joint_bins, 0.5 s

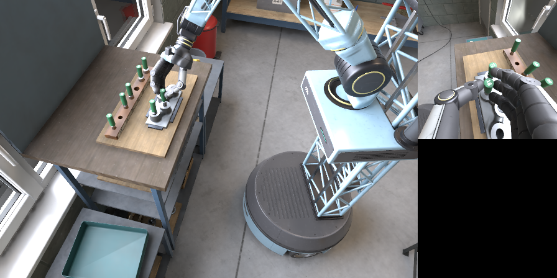R joints 3 41 -33 115 -96 -70 123, 698 -122 986, 44 61 -66, 81 -58 0, 17, tips 0 -19 175, 30 15 176, 0 21 178, -30 14 177. Torso joints 536. Base. Camera 591 679 1771, -5 -59 -81, -100 6 2

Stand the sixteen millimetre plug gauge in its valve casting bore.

129 132 130 128 131 129 124 3 128 128 128 128 128 128 128 127 127 128 128 128 128 128 128 128
